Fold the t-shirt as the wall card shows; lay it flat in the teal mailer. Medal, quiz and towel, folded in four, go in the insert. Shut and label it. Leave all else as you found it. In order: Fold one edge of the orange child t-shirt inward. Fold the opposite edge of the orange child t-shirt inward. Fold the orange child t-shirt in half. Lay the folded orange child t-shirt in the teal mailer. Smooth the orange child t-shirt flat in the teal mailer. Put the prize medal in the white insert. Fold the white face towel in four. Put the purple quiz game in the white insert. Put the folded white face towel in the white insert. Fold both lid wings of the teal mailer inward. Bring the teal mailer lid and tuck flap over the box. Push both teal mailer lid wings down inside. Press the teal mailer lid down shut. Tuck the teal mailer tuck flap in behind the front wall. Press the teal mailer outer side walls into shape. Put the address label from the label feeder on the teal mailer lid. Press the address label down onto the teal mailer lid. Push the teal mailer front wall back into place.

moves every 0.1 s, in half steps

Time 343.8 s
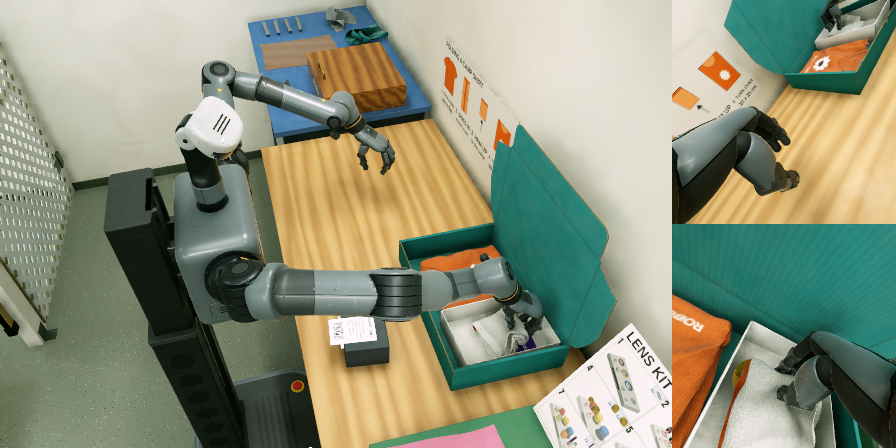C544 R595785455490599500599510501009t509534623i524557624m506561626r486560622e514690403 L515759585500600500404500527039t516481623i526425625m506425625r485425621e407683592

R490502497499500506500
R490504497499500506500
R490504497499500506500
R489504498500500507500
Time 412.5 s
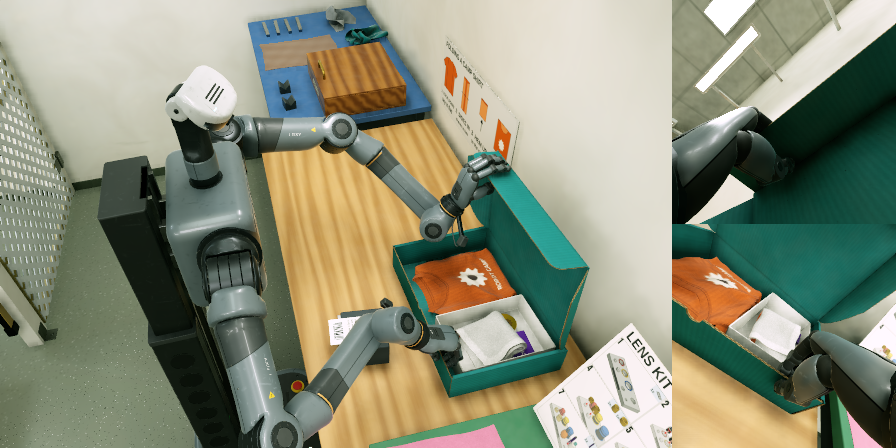C544 R545779429508600502597491521000t517539623i524553625m506555624r487555621e457727354 L589707507594474523526596506006t517463622i525441623m506440623r487444621e488698543

L501508504507500478500t500497499i500501500
L502508503505498477500t499498499m500499500
L502508503505498477500t499499500i500500501
L501508504507500478500
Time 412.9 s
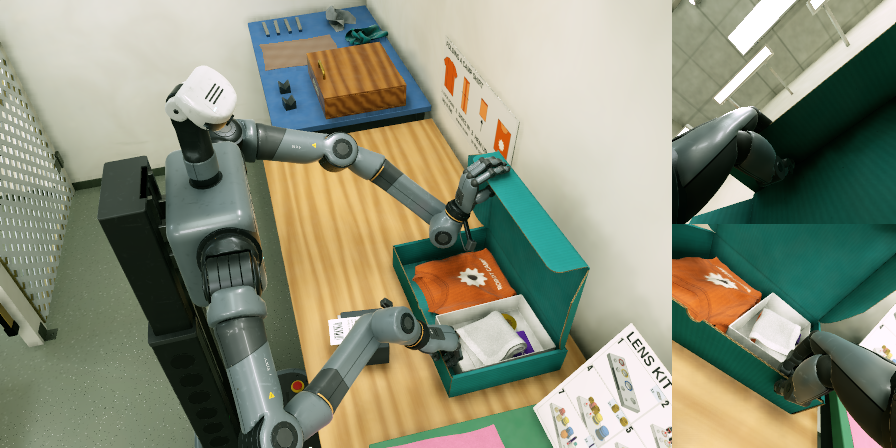C544 R545779429508600502597491521000t517539623i524553625m506555624r487555621e457727354 L589708507588458522541591510008t517464623i525439624m506440623r487444621e488707535

L501506504504500485500t499499500
Lt499500500i500501499m500499501
Lt500501500r500499500
hold
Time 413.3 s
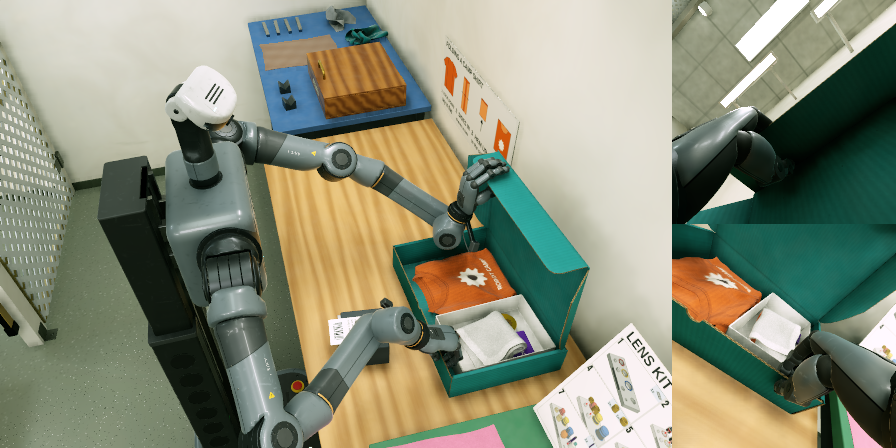C544 R545779429508600502597491521000t517539623i524553625m506555624r487555621e457727354 L588708507586454521544589511010t517465623i525439624m506439624r487444621e487712530

hold
Lt500497500i500502500
L500498503499500508500t500496499i500503500
L500494503497500520500t500496499m500501500
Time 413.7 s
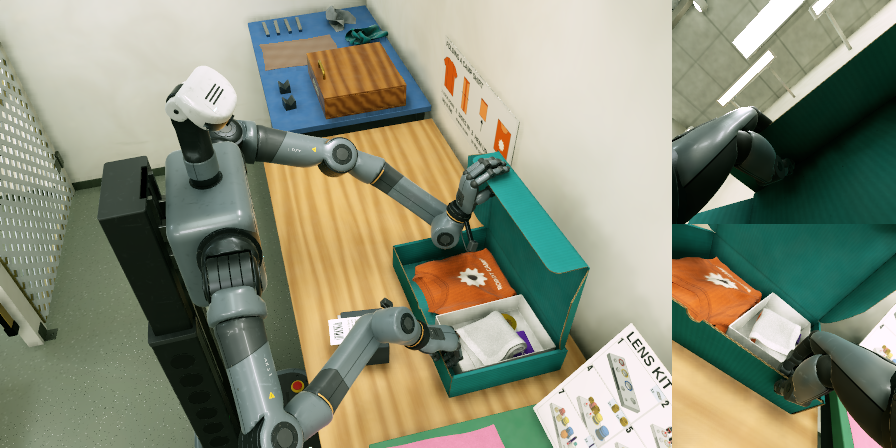C544 R545779429508600502597491521000t517539623i524553625m506555624r487555621e457727354 L588708507588458522540591510009t517464623i525439624m506439624r487443621e487710533

L498490504494500526500t500498499i500502499
L498490504494500529500t500499500i500501500m500500499
L500490503492500530500t500501500i500499500m500499500
L500490503492500530500
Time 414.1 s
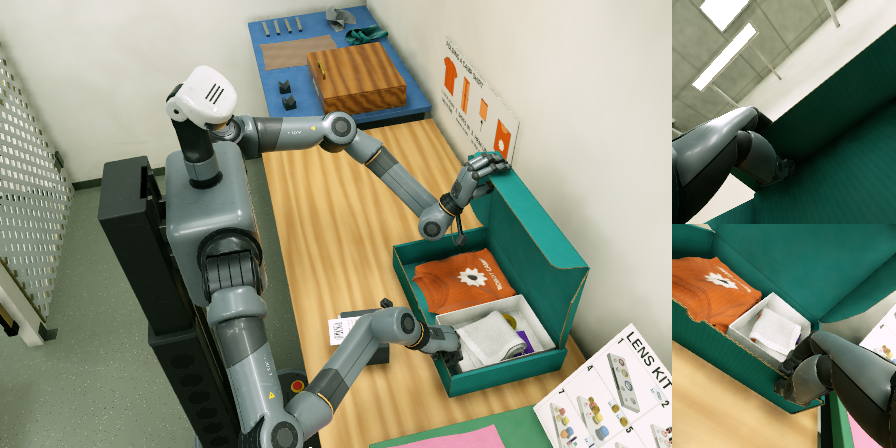C544 R545779429508600502597491521000t517539623i524553625m506555624r487555621e457727354 L589706508595481524519598505010t517465623i525439624m506439624r487443621e487698545

L500490503492500530500e494456536
L501492502493500532500i500501500
L503496500495500531500
L503500500494500529500t500501500i500499500r500499500
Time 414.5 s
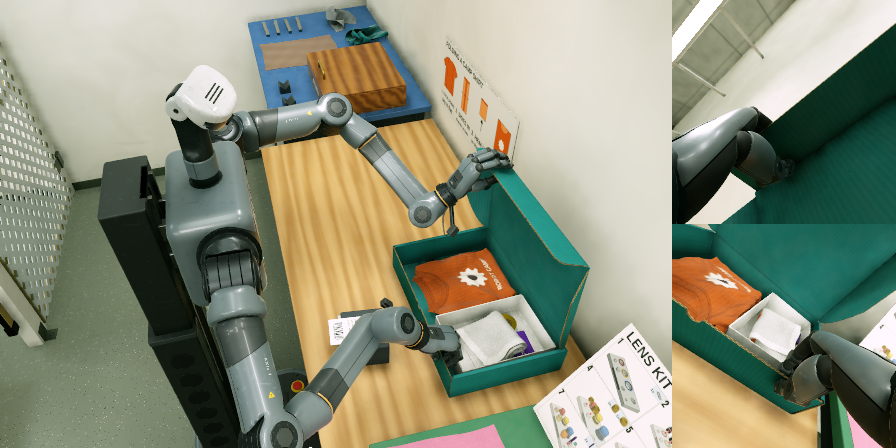C544 R545779429508600502597491521000t517539623i524553625m506555624r487555621e457726354 L589706508597505525495600500011t517465623i525439624m506438624r486443621e486690552

L503506500494500529500t500502500i500498500m500498500r500498500
L500508500492500527500t500501500i500499500m500500499r500501500
L496508498493500522500m500499500r500502499e495480513
L493508497496500515500t500503500i500497500m500496500r500500499
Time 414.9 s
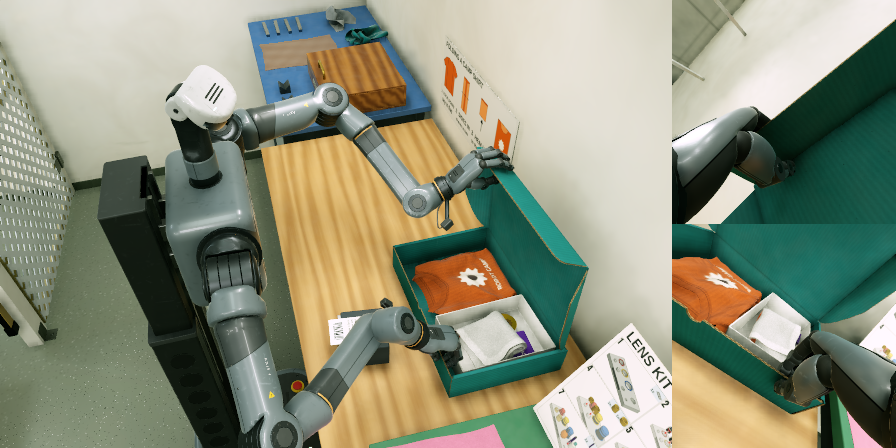C544 R545779429508600502597491521000t517539623i524553625m506555624r487555621e457727354 L589707508595522524479598495013t517467623i525437624m506437624r486438622e484685557

L492510499498500511500t500511500i501489500m500490500r499493499
L492510499497500510500t500513501i501486500m500489500r499486499
L492508499497500510500t500505500i501493500m500497500r499493498
L492504499t500506501i501493500m500496501r499492499
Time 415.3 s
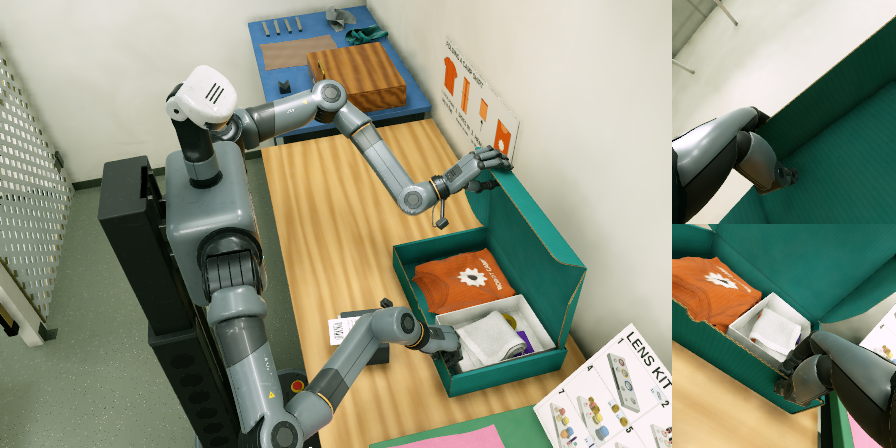C544 R545779429508600502597491521000t517539623i524553625m506555624r487555621e457727354 L587709507592531523470595493035t517477623i526424624m506428624r485426620e482684559

L490502497500500503500t500507500i501492499m500495500r500495500
L490504497500500503500
L489504498500500503500i500495500m500497500
L489504498500500503500t500503500m500498500r500499500
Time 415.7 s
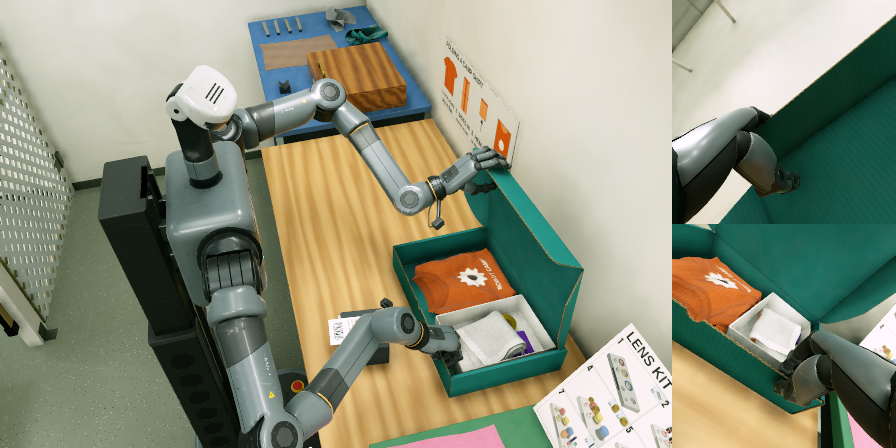C544 R545780429508600502597491521000t517539623i524553625m506555624r487555621e457727354 L585710507592533523468595493048t517484623i527416624m506423624r485422621e482684560

L489502498t500503500m500497500r500498500
L489502498m500498500
L489504498i500501500
L489504498500500497500i500502500
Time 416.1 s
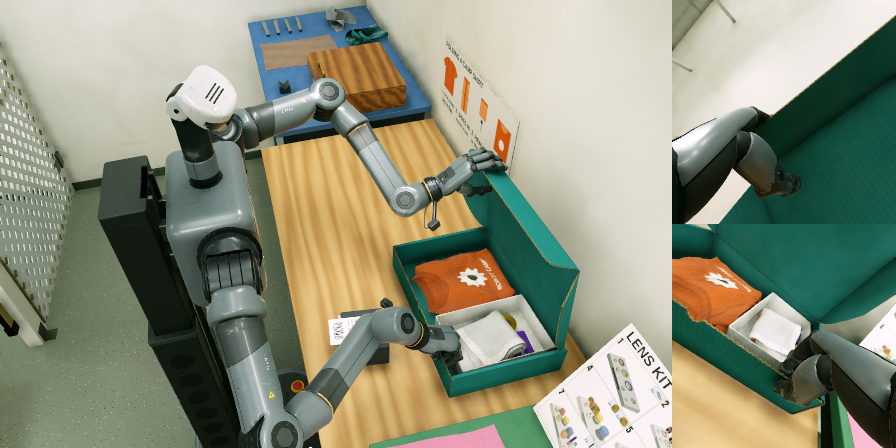C544 R545780429508600502597491521000t517539623i524553625m506555624r487555621e457727354 L582711506591533523468594492052t516486623i527415624m506420624r484420621e481684561

L489504498i500503501
L489504498i500504501
L489504498
L489504498500500497500i500503500
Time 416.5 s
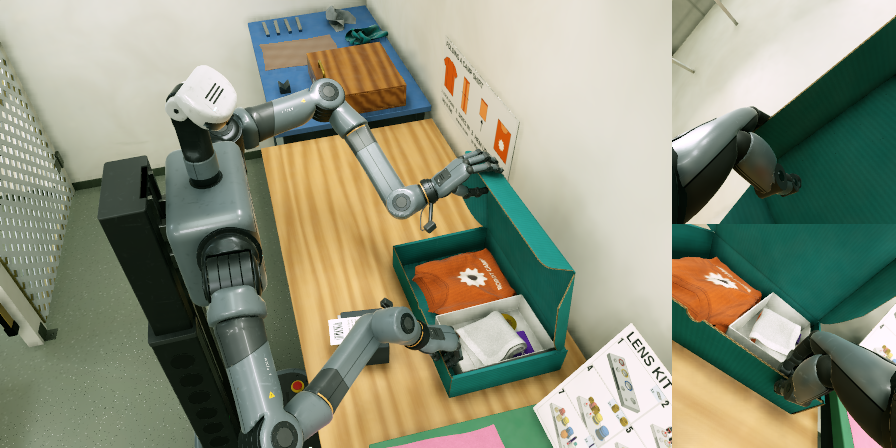C544 R545780429508600502597491521000t517539623i524553625m506555624r487555621e457727354 L580711506592532523468595492051t516486623i527418625m506420624r484420621e481685561

L489504498
L489504498i500502500e500494497
L489504498500500497500e502496499
L489502498
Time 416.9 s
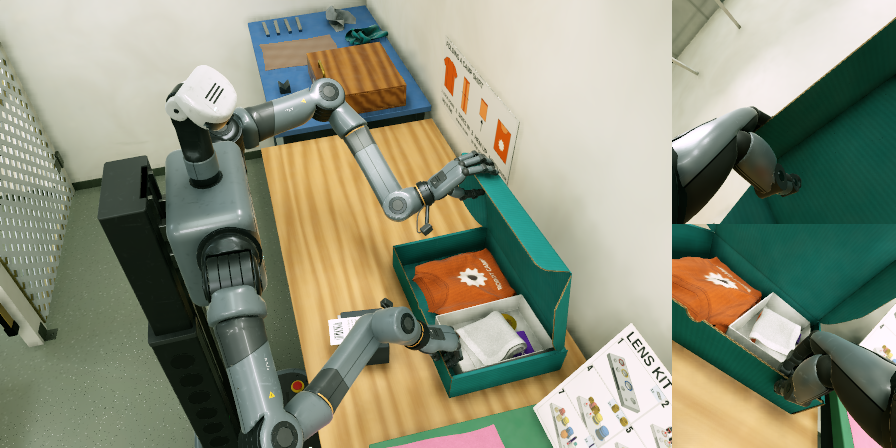C544 R545780429508600502597491521000t517539623i524553625m506555624r487555621e457727354 L577712505592531523470595493050t516486623i527420625m506420624r484420621e481684561

L489504498
L489504498
L489504498500500497500
L489504498
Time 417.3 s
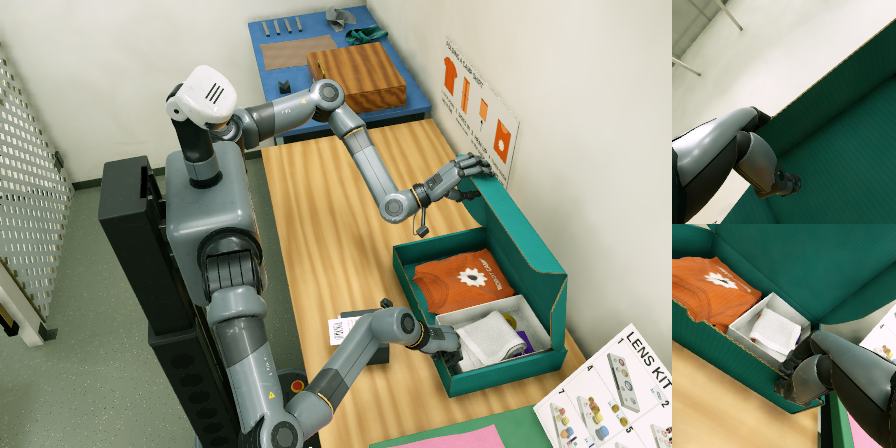C544 R545780429508600502597491521000t517539623i524553625m506555624r487555621e457727354 L575713505592530523471595493050t516486623i527420625m506420624r484420621e481685562

L488504496
L488504496502500499500i500500499
L489504498
L489504498500500497500r500500501
